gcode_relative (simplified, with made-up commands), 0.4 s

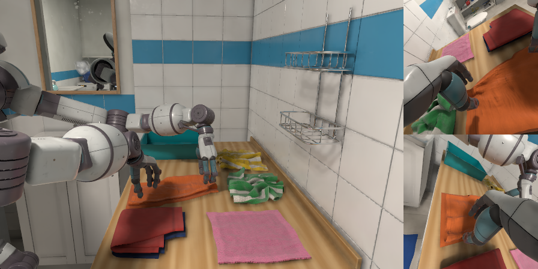R 641 11 67, 5 9 -99, 49 87 10, 54, tips 21 21 153, 30 96 155, 6 95 154. L 875 95 73, -2 10 -100, -20 97 10, 55, tips 21 -21 153, 30 -95 154, 6 -96 154. Base. Camera 732 -986 543, 11 96 -26, 99 -12 1

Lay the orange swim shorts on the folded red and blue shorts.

T1 G91 G1 X10.6 Y1.6 Z4.5 A-0.2 B1.6 C-8.6 S54.8
T2 G91 G1 X-14.8 Y21.9 Z5.3 A-1.9 B0.3 C11.9 S54.8
